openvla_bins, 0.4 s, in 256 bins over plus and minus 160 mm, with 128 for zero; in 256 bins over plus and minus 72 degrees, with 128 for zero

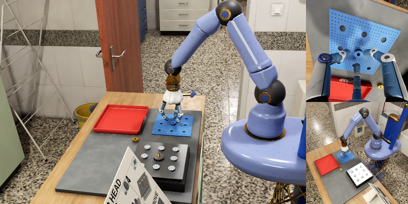R 94 72 1498, 4 88 48, -44 45 -78, 40, tips 0 -28 147, 24 14 146, -24 14 146. Base. Camera 841, -5 -88 -48

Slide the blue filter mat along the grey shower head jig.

128 133 129 128 128 128 66 128 131 128 127 128 129 130 127 129 128 128 128
